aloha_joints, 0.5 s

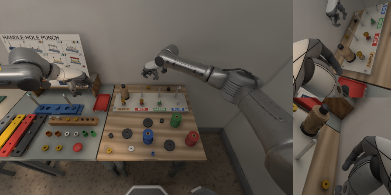R joints 68 30 -63 74 76 -52 -21, 774 -26 123, 15 -8 -99, 33 94 -2, 19, tips 16 26 122, 17 76 124, 7 47 80, -11 44 71. L joints 84 92 -98 131 78 -30 17, 549 299 223, 0 0 -100, -70 71 0, 12, tips 16 -31 122, 18 -71 123, 7 -47 80, -11 -43 71. Torso joints 752. Base. Head 0 48. Camera 135 2 649, 67 0 -75, 0 -100 0
[1.465, 1.601, -1.702, 2.289, 1.368, -0.531, 0.305, 0.12, 0.016, -0.031, 0.122, 0.018, -0.071, 0.123, 0.007, -0.047, 0.080, -0.011, -0.043, 0.071, 1.187, 0.531, -1.106, 1.299, 1.326, -0.916, -0.364, 0.19, 0.016, 0.026, 0.122, 0.017, 0.076, 0.124, 0.007, 0.047, 0.080, -0.011, 0.044, 0.071, 0.752, 0.000, 0.000, 0.000, -0.002, 0.837]

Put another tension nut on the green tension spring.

[1.465, 1.601, -1.702, 2.290, 1.367, -0.530, 0.306, 0.12, 0.016, -0.031, 0.122, 0.018, -0.071, 0.123, 0.006, -0.047, 0.080, -0.011, -0.043, 0.071, 1.111, 0.364, -1.162, 1.043, 1.128, -0.712, -0.337, 0.19, 0.015, 0.026, 0.122, 0.017, 0.076, 0.123, 0.007, 0.047, 0.080, -0.011, 0.044, 0.071, 0.752, 0.000, 0.000, 0.000, -0.002, 0.837]
